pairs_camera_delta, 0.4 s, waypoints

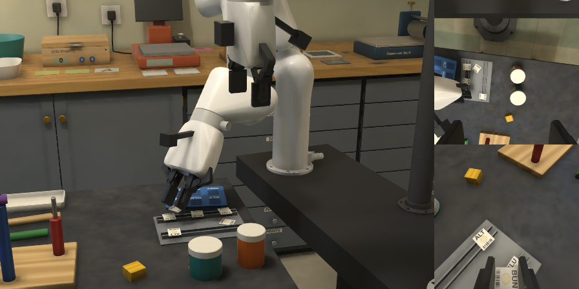R -79 101 1160, -37 90 -24, -79 -18 58, 27. L 53 -88 967, 1 95 33, 34 31 -89, 89. Camera 536, 0 -94 -33

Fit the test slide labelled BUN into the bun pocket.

R: position x=-4 y=-16 z=+31 rotation rx=+4.0 ry=+16.9 rz=+3.0 grip=-6 | L: rotation rx=+0.0 ry=+0.0 rz=+0.1
